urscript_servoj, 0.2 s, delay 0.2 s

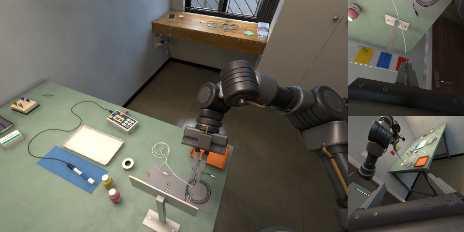R joints 64 42 -32 119 -58 25 -74, 460 -88 226, -3 97 -22, 94 -5 -34, 110. L joints 110 -15 78 90 76 62 -41, 387 526 241, -62 42 -67, -56 -83 0, 4. Torso joints 547. Camera 213 646 675, 66 -21 -72, -29 -96 2
servoj([1.1221, 0.7347, -0.5522, 2.0806, -1.0055, 0.4303, -1.2983]) # right
rq_move(0) # right
servoj([1.9183, -0.2555, 1.3530, 1.5743, 1.3291, 1.0887, -0.7215]) # left
rq_move(245) # left
set_torso([0.547])

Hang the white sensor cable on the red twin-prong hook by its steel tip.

servoj([1.1196, 0.7355, -0.5524, 2.0814, -1.0046, 0.4299, -1.3003]) # right
servoj([1.9039, -0.2585, 1.3449, 1.6461, 1.2327, 1.0507, -0.8367]) # left
rq_move(254) # left
set_torso([0.548])
